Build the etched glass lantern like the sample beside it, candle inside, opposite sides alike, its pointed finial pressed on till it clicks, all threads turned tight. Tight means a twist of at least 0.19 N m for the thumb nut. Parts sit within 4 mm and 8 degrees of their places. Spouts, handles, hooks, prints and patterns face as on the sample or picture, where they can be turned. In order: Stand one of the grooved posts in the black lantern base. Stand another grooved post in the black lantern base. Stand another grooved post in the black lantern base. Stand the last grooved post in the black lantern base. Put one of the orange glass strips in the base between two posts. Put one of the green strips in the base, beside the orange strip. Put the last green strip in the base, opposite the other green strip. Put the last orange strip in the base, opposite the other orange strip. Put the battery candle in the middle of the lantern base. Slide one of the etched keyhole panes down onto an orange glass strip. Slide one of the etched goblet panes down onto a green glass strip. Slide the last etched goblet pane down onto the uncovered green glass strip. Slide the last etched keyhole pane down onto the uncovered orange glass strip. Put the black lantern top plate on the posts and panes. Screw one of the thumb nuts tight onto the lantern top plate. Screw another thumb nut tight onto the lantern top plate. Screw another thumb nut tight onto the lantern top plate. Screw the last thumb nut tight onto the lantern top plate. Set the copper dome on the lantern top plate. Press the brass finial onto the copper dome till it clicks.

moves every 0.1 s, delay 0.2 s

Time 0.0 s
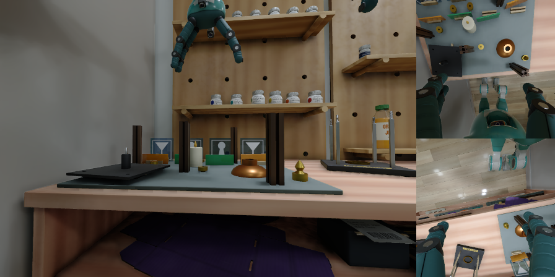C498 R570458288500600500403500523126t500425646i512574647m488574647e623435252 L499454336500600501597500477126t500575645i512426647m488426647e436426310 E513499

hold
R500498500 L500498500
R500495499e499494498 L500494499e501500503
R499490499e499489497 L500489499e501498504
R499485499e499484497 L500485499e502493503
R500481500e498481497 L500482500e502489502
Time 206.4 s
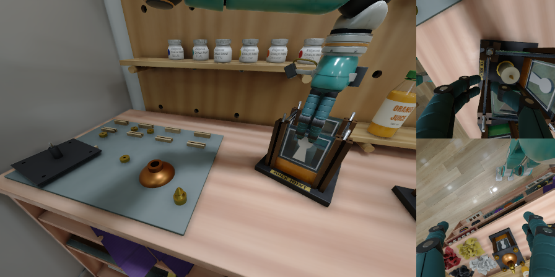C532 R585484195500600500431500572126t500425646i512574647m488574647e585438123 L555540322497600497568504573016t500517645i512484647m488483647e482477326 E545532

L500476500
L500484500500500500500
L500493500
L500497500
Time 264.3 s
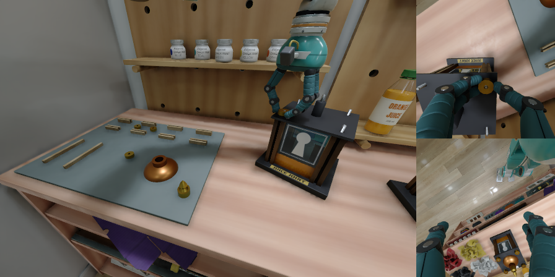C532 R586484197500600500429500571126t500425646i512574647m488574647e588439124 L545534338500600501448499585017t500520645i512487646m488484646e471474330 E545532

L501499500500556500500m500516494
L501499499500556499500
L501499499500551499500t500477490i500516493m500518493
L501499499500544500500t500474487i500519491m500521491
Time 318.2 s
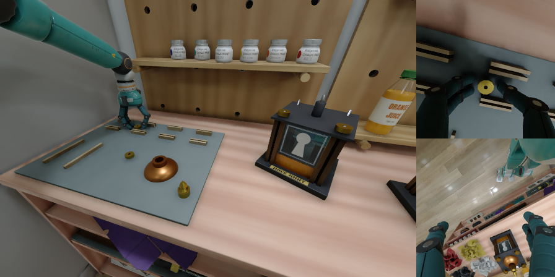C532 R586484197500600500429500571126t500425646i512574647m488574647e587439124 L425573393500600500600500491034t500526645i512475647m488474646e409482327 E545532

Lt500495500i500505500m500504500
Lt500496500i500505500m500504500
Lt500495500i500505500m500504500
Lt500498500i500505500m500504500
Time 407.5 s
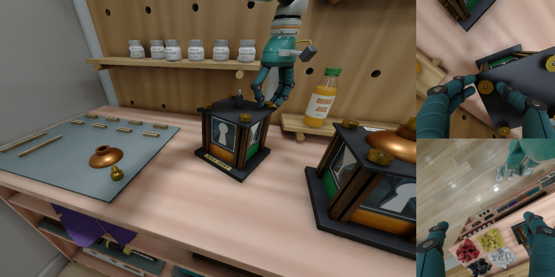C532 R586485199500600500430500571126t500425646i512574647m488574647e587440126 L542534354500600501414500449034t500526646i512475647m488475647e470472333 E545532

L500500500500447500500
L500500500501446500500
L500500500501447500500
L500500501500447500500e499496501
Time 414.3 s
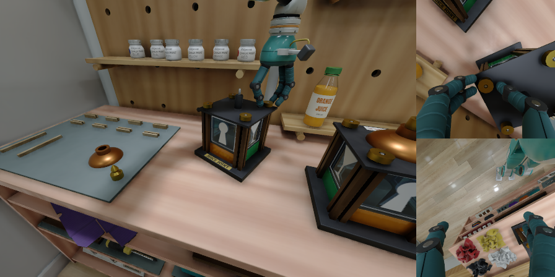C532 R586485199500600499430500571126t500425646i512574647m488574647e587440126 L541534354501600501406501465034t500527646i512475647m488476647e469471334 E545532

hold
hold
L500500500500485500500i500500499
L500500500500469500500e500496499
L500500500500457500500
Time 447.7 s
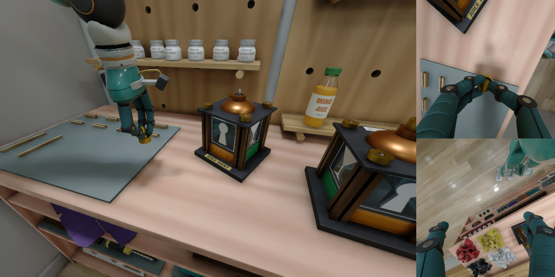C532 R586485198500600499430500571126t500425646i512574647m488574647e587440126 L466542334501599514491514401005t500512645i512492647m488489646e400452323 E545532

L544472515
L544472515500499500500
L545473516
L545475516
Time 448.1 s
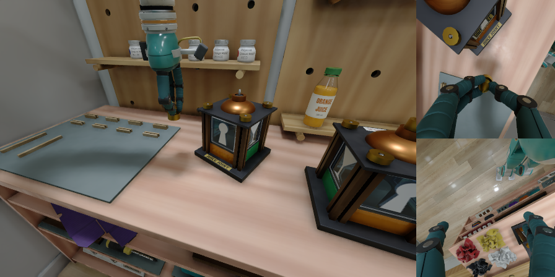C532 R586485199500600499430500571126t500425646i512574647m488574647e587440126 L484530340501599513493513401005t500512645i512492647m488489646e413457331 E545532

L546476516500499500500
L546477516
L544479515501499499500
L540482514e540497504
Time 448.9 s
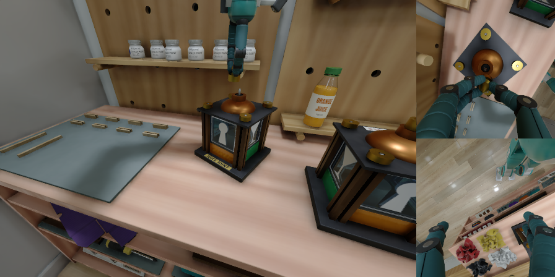C532 R586485198500600499430500571126t500425646i512574647m488574647e587440126 L519513352501599513495513401005t500512645i512492647m488489646e445459337 E545532

hold
L500503500
hold
hold
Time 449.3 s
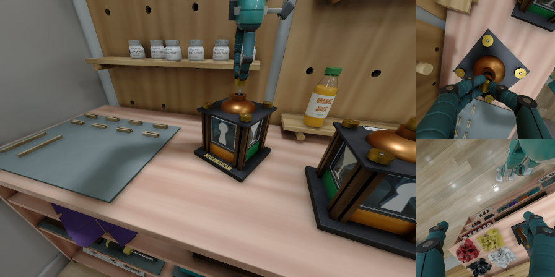C532 R586485199500600500430500571126t500425646i512574647m488574647e587440126 L521516353501599514495514401005t500512645i512492647m488489646e446461337 E545532

hold
L499501500499499498500
L499503500498499497500
L499505499498500497500
L500506499
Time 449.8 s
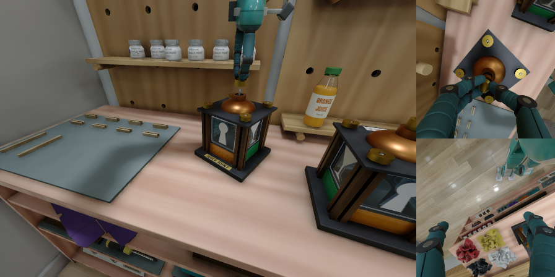C532 R586485198500600500430500571126t500425646i512574647m488574647e587440126 L521517353503599513496513401005t500512645i512492647m488489646e445461338 E545532

L500506500499500499500
L501506500
L500506500
L500506500
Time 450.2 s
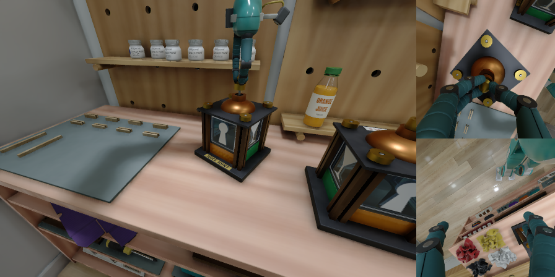C532 R586485198500600500430500571126t500425646i512574647m488574647e587440126 L521519353505599511496511401005t500512645i512492647m488489646e444462338 E545532

hold
hold
hold
L500501500
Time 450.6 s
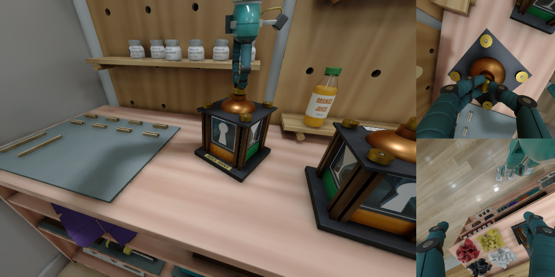C532 R586485198500600500430500571126t500425646i512574647m488574647e587440126 L521521353505599511496511401005t500512645i512492647m488489646e444463338 E545532

L500503500
L500505499
L500505499500500499500
L500507499
L500508500
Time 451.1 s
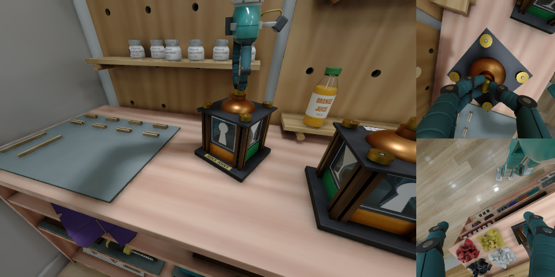C532 R586485198500600500430500571126t500425646i512574647m488574647e587440126 L521522353506599511496511401005t500512645i512492647m488489646e443464338 E545532

hold
hold
hold
L500505500
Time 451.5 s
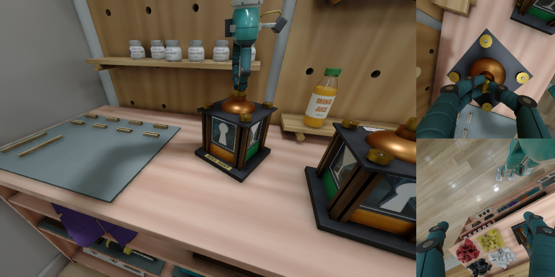C532 R586485199500600499430500571126t500425646i512574647m488574647e587440126 L521522353506599511496511401005t500512645i512492647m488489646e443464338 E545532

L500503500
L500500500
L500498500
hold
hold
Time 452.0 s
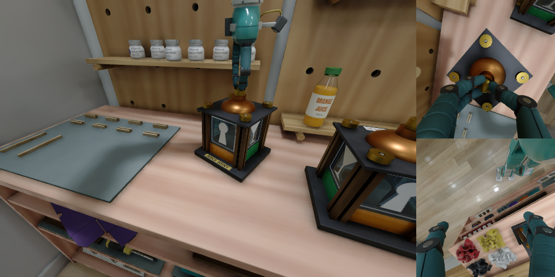C532 R586485199500600499430500571126t500425646i512574647m488574647e587440126 L521522353506599511496511401005t500512645i512492647m488489646e443464338 E545532

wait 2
Lt500475486i500520489m500518491
Lt500490494i500506495m500506496
Lt500507500i500489499m500491500
Lt500514501i500483500m500486501
Lt500516502i500482501m500486502
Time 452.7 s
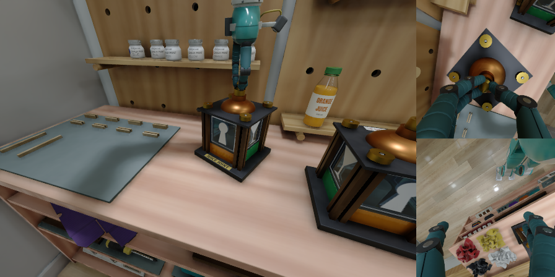C532 R586485198500600500430500571126t500425646i512574647m488574647e587440126 L521522353506599511496511401008t500513644i512490646m488487645e443464338 E545532

Lt500510501i500489501m500491501
Lt500503500i500496500m500497500
hold
Lt500499500i500501500m500501500
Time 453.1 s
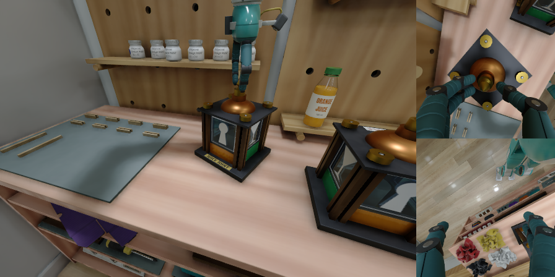C532 R586485199500600500430500571126t500425646i512574647m488574647e587440126 L521522353506599511496511401036t500527646i512474647m488474647e443464338 E545532

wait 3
L500493500
L500485500
L499475499
L495470498t500504500i500496500m500496500
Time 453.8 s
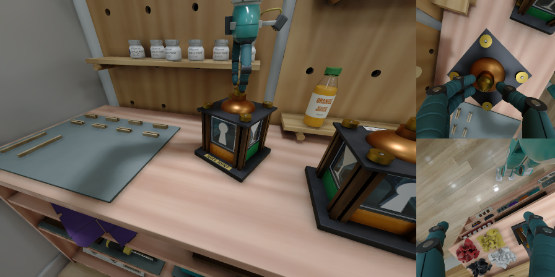C532 R586485199500600500430500571126t500425646i512574647m488574647e587440126 L521520353506599511496511401034t500526646i512475647m488475647e443462338 E545532

L483472494t500513500i500487500m500487500
L470480490t500517500i500483500m500483500
L461485487
L458488486
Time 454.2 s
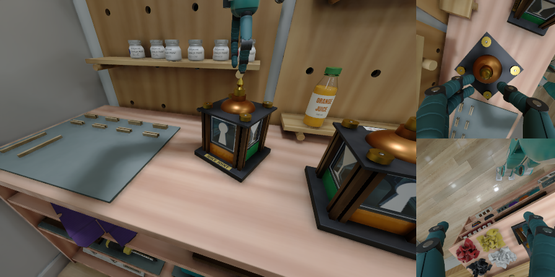C532 R586485199500600500430500571126t500425646i512574647m488574647e587440126 L516508351506599511496511401049t500534646i512468647m488468647e436457337 E545532

L458489485
L458489485
L458489486
L458489486
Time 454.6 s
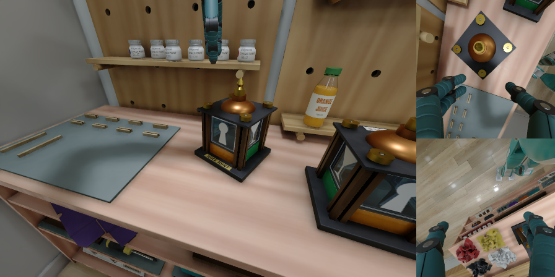C532 R586485199500600500430500571126t500425646i512574647m488574647e587440126 L501504346507599511496511401069t500544646i512458647m488458647e423453333 E545532

L460489486
L463490487
L471492490
L481495494
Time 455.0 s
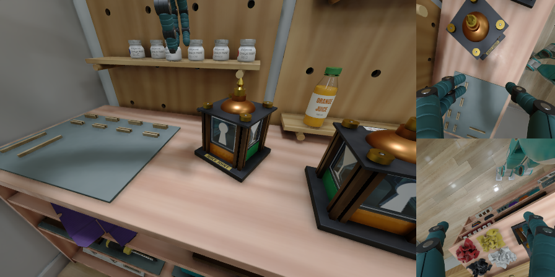C532 R586485198500600500430500571126t500425646i512574647m488574647e587440126 L481498339507599511496511401069t500544646i512458647m488458647e401445322 E545532

L492498497
hold
L500500500
hold
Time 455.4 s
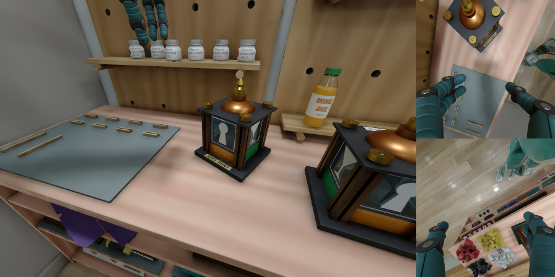C532 R586485199500600500430500571126t500425646i512574647m488574647e587440126 L474497336506599511496511401069t500544646i512458647m488458647e397443318 E545532

hold
hold
hold
hold
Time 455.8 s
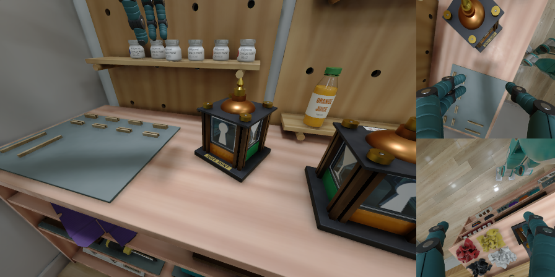C532 R586485198500600500430500571126t500425646i512574647m488574647e587440126 L474497336506599511496511401069t500544646i512458647m488458647e397443317 E545532

hold
hold
hold
hold
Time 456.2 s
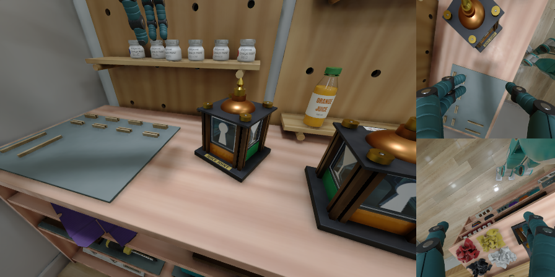C532 R586485199500600500430500571126t500425646i512574647m488574647e587440126 L474497336506599511496511401069t500544646i512458647m488458647e397443317 E545532

done
